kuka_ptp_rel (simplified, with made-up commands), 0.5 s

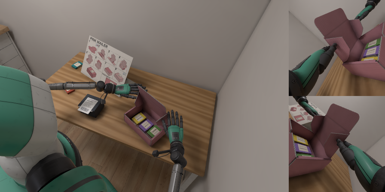R joints 24 48 -37 95 99 -19 -58, 562 -154 107, 50 35 -79, 52 61 60, 31, tips 57 103 74, 26 145 96, 5 154 102, -18 145 97, -40 123 85. L joints 34 54 -52 93 123 -13 -75, 566 155 108, 51 -36 -78, -50 62 -61, 29, tips 55 -104 74, 25 -143 98, 4 -153 102, -18 -145 97, -40 -122 86. Torso joints 356. Base. Camera 73 -373 937, 50 45 -74, 71 -70 6

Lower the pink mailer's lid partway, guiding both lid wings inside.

R: PTP_REL {A1 -6.81, A2 -2.68, A3 5.85, A4 0.94, A5 5.40, A6 0.89, A7 -12.78}
R: GRIP(29.9)
R: SET_thumb({thumb_x -1.6, thumb_y 0.3, thumb_z 0.8})
R: SET_index({index_x 1.2, index_y -0.6, index_z 0.3})
L: PTP_REL {A1 -10.48, A2 -3.60, A3 10.80, A4 0.83, A5 2.14, A6 -1.04, A7 -11.63}
L: GRIP(30.8)
